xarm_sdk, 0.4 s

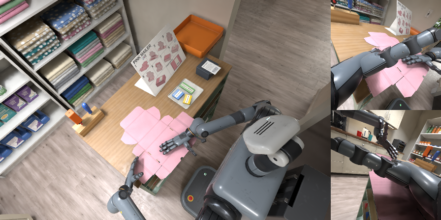R 369 -10 825, -5 49 -87, 58 72 38, 96, tips 124 1 32, 33 142 97, 6 153 101, -22 145 96. L 426 209 899, -46 -67 -58, -87 47 16, 96, tips 124 -1 32, 33 -143 96, 6 -153 101, -22 -147 94. Base. Camera 181 250 1970, 32 -35 -88, -80 -59 -6
right.set_servo_cartesian([368.6, -9.7, 825.1, 156.3, -18.5, 149.3])
right.set_gripper_position(850)
right.move_thumb(124.0, 1.4, 31.7)
right.move_index(33.3, 142.3, 96.8)
right.move_middle(5.6, 152.6, 101.4)
right.move_ring(-21.9, 144.7, 96.2)
left.set_servo_cartesian([426.2, 208.7, 898.6, 164.9, -53.1, -106.0])
left.set_gripper_position(850)
left.move_thumb(123.9, -1.2, 32.1)
left.move_index(33.3, -142.6, 96.0)
left.move_middle(5.6, -152.6, 101.4)
left.move_ring(-22.2, -146.8, 94.2)
base.move(0.0, 0.0, 0.0)

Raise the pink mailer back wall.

right.set_servo_cartesian([368.3, -9.8, 822.8, 156.8, -19.0, 149.1])
right.move_thumb(123.9, 0.6, 31.2)
right.move_index(33.6, 142.4, 96.7)
right.move_middle(5.6, 153.3, 100.8)
right.move_ring(-20.9, 139.6, 102.5)
left.set_servo_cartesian([411.8, 209.6, 896.6, 161.2, -53.4, -102.7])
left.move_thumb(124.1, -0.7, 32.0)
left.move_index(33.6, -143.1, 95.5)
left.move_middle(5.6, -152.5, 101.6)
left.move_ring(-21.9, -147.4, 93.1)
base.move(-0.1, 0.0, 0.0)
